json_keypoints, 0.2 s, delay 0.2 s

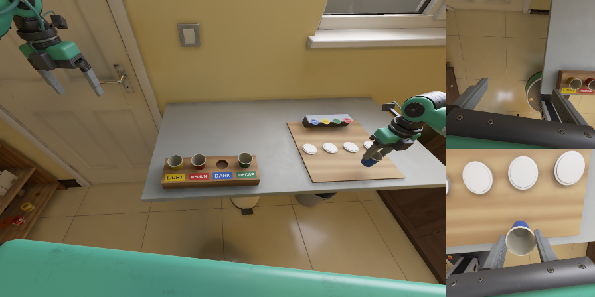R 564 -498 92, 0 -1 -100, 23 -97 1, 47. L 544 464 311, 0 0 -100, 0 -100 0, 110. Base. Camera 132 7 581, 65 6 -76, 9 -100 0
{"right": {"points": [564.1, -496.7, 212.3, 556.7, -465.3, 91.9, 572.2, -530.7, 92.7]}, "left": {"points": [544.7, 463.8, 430.7, 544.5, 398.8, 310.7, 544.4, 528.8, 310.7]}, "base": [0.0, 0.0, 0.000]}

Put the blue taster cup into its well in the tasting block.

{"right": {"points": [554.9, -394.2, 228.5, 547.5, -362.4, 108.4, 562.6, -426.5, 108.6]}, "left": {"points": [544.7, 463.9, 430.7, 544.4, 398.8, 310.8, 544.4, 528.8, 310.7]}}
